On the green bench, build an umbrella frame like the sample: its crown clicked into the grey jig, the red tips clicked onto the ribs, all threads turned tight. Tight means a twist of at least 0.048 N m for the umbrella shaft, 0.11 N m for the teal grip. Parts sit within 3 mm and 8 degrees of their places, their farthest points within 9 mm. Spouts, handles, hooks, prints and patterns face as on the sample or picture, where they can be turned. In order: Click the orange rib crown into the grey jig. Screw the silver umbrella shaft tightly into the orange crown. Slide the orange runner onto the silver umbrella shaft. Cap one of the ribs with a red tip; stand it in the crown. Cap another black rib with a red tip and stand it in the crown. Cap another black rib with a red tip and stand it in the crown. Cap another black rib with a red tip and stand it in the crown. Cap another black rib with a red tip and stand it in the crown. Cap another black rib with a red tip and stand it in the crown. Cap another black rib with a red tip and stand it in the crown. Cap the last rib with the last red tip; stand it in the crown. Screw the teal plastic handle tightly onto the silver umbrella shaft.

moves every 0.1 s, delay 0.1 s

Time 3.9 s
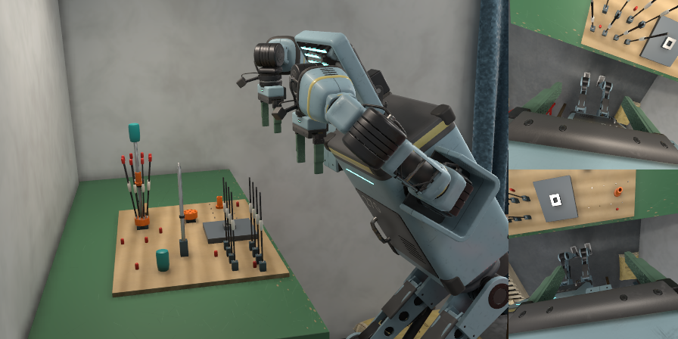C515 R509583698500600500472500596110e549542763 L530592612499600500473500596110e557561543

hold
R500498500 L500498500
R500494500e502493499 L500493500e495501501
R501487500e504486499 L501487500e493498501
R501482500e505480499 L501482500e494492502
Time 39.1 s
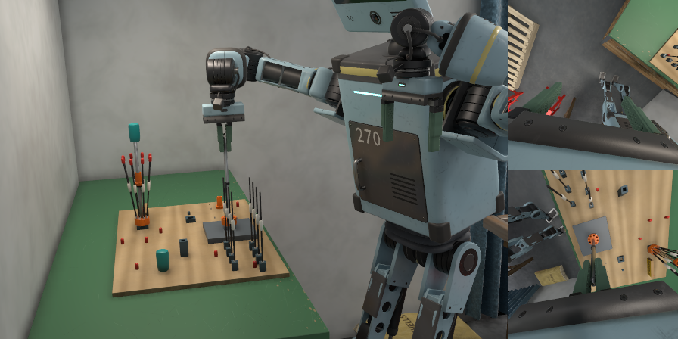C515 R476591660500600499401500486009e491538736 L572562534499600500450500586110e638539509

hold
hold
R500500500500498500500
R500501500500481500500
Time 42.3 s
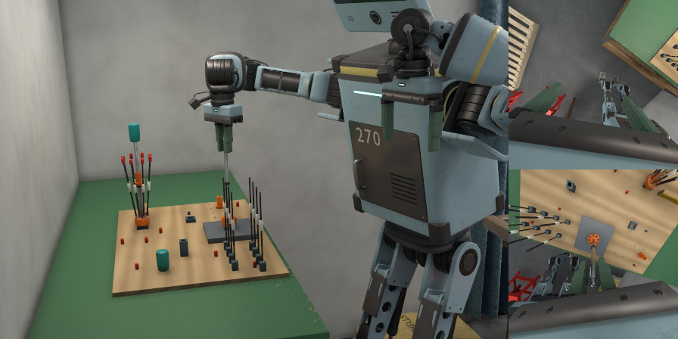C515 R475591660501600499430501571020e490547736 L572562534499600500450500586110e638539509

R500500500
R500500500500500500480
hold
hold
hold
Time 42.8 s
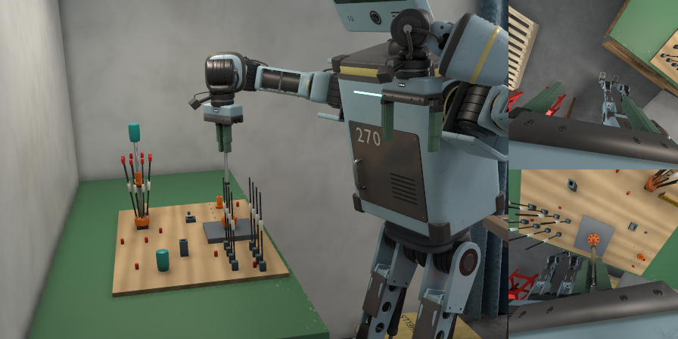C515 R475591660501600499430501571009e490547736 L572562534499600500450500586110e638539509

R500500500500502500500
R500500500500519500500
R500500500500540500500e501497501
R500500501500551500500
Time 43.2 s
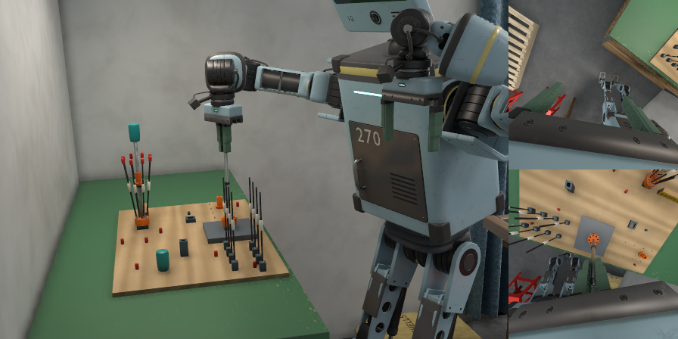C515 R475591660500600499445501584009e490547736 L572562534499600500450500586110e638539509

R500500501500554500500
R500500501500555500500e501497502
R500500500500555500500
R501500500500555500500
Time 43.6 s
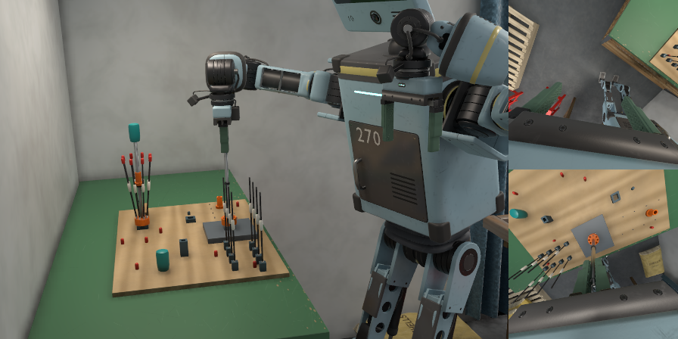C515 R475591661500600499523501597009e490545736 L572562534499600500450500586110e638539509

R501500500500555500500e501497501
R501500500499555500500
R501500500499555500500
R500500500500555500500e501496501
